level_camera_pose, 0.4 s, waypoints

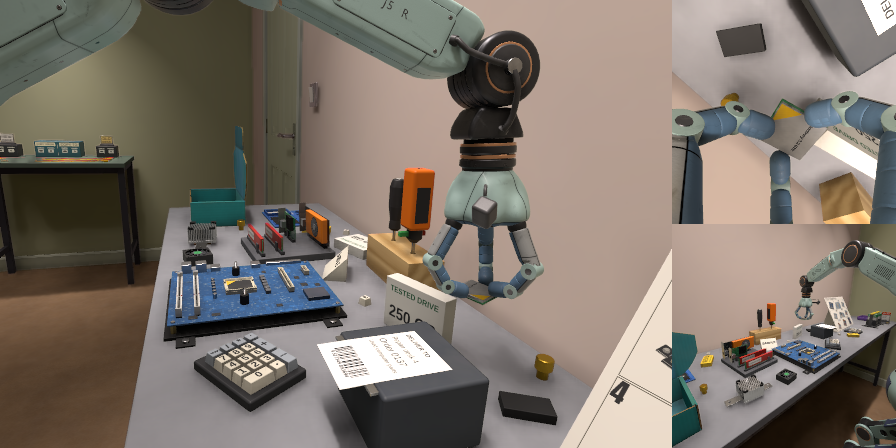R 183 195 454, 7 100 -5, -63 8 77, 34, tips 0 -17 129, 26 11 132, -27 12 133. Base. Camera 303, 1 25 97, 100 -4 0
R546549364507600495437508577034t500500500i500500500m500500500 B500500500

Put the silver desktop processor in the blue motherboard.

R528544379503600496480505598019i490498496m511498496
